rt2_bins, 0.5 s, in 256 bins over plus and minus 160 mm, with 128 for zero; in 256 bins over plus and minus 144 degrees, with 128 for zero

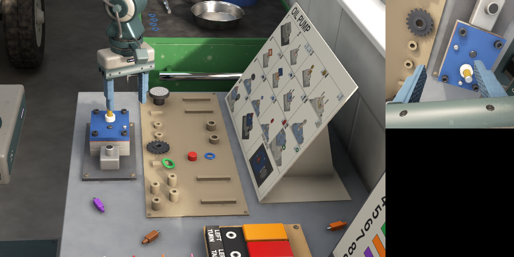R 446 -162 109, 0 0 -100, -92 -40 0, 65. Base. Camera 431 -1311 766, 12 84 -53, 99 -11 5

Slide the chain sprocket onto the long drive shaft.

0 177 108 82 128 128 149 105 128 128 128
